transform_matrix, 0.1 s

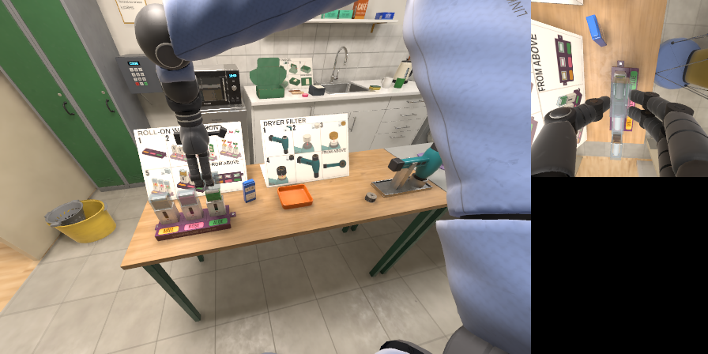R 600 109 207, 1 0 -100, -100 -6 -1, 26, tips 0 -24 176, 15 24 178, -15 24 178. Base. Head -8 39. Camera 140 -15 559, 77 -11 -63, -15 -99 0
matrix: 0.057 -0.998 0.007 0.600 -0.998 -0.057 -0.002 0.109 0.002 -0.006 -1.000 0.207; gripper: 0.026; thumb: 0.000 -0.024 0.176; index: 0.015 0.024 0.178; middle: -0.015 0.024 0.178
base: 0.000 0.000 0.000
head: -0.146 0.678

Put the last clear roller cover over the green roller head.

matrix: 0.075 -0.997 0.007 0.600 -0.997 -0.075 0.008 0.109 -0.007 -0.007 -1.000 0.200; gripper: 0.011; thumb: 0.000 -0.016 0.174; index: 0.015 0.018 0.176; middle: -0.015 0.017 0.176
